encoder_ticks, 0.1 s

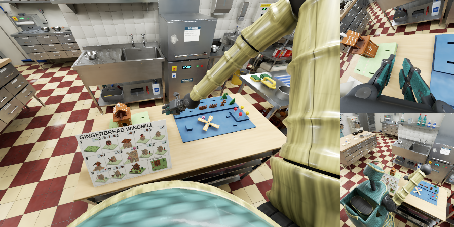R joints 134 20 18 123 -35 19 30, 713 -63 1007, 49 54 -69, 13 -82 -55, 22. Torso joints 715. Base. Head -8 45. Camera 131 -12 1566, 70 -10 -71, -14 -99 0
3569,2270,2249,3452,1651,2268,2388,22,715,0,0,2048,1959,2562

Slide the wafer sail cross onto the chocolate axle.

3556,2326,2216,3495,1668,2372,2377,22,715,0,0,2048,1958,2562
